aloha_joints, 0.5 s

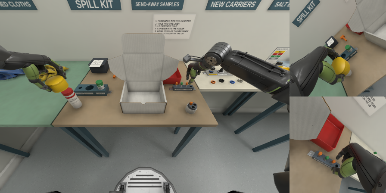R joints 91 52 -82 96 65 -73 47, 578 -260 905, -1 -1 -100, 100 -2 -1, 15, tips 15 26 124, 16 69 126, 6 43 74, -10 40 66, -21 39 60. L joints 89 84 -52 123 89 -84 30, 399 335 1029, 10 -2 -99, -98 16 -10, 50, tips 14 -14 124, 24 -80 125, 6 -78 125, -10 -43 56, -22 -42 51. Torso joints 289. Base. Head 0 46. Camera 102 1 1259, 69 0 -72, 0 -100 0
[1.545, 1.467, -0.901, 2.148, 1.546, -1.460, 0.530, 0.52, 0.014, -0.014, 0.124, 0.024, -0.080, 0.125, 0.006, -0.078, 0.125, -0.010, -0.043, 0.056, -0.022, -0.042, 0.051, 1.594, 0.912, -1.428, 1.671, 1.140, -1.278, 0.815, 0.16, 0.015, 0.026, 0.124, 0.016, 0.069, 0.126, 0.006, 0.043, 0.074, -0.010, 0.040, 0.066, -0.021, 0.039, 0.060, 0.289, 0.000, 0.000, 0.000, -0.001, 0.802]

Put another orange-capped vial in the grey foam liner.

[1.546, 1.467, -0.901, 2.148, 1.547, -1.460, 0.529, 0.36, 0.016, -0.032, 0.121, 0.023, -0.071, 0.124, 0.006, -0.070, 0.123, -0.010, -0.043, 0.056, -0.021, -0.041, 0.051, 1.583, 0.884, -1.424, 1.603, 1.139, -1.249, 0.769, 0.15, 0.015, 0.026, 0.124, 0.015, 0.068, 0.125, 0.006, 0.043, 0.074, -0.010, 0.040, 0.065, -0.021, 0.040, 0.059, 0.289, 0.000, 0.000, 0.000, -0.003, 0.803]
